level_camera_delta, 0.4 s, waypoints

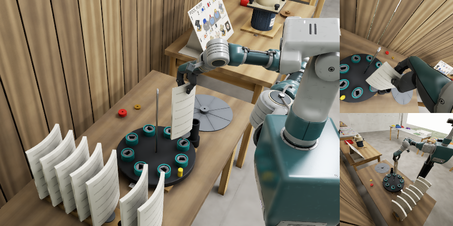R 91 753 1027, 0 100 0, -68 0 74, 6, tips 16 36 123, 24 57 125, 6 57 124, -10 42 56, -22 42 51. Base. Camera 1801, 3 64 76, 100 -4 0

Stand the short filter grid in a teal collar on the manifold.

R504524503500500500494t506547468i495473485m498476484r500500500l500500500
